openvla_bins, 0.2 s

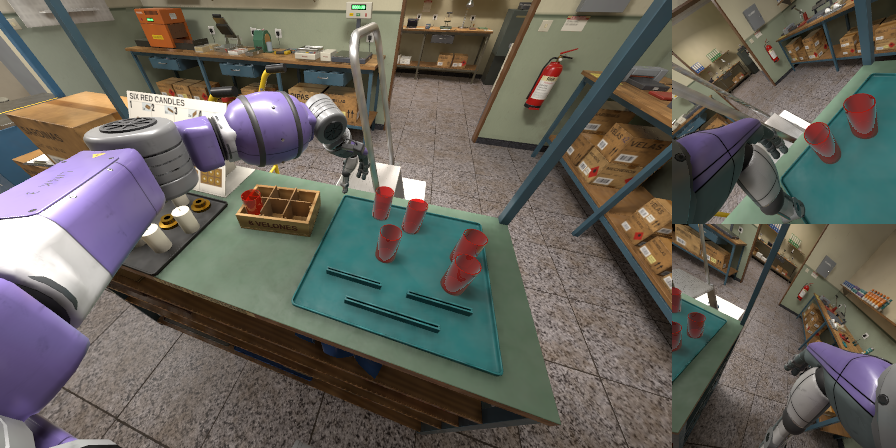R 503 142 143, 0 70 72, 55 -60 58, 96, tips 15 -12 123, 21 106 124, 4 106 125, -13 107 122. L 49 -120 630, -1 70 71, -58 58 -57, 68, tips 15 -5 125, 24 -88 125, 7 -88 125, -10 -40 66. Base. Camera 508, 0 -70 -72

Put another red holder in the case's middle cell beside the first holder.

128 128 128 128 128 128 255 128 128 128 128 128 128 128 128 128 128 128 128 162 127 130 128 127 125 180 128 128 128 128 128 128 128 128 128 128 128 128 128 128 128
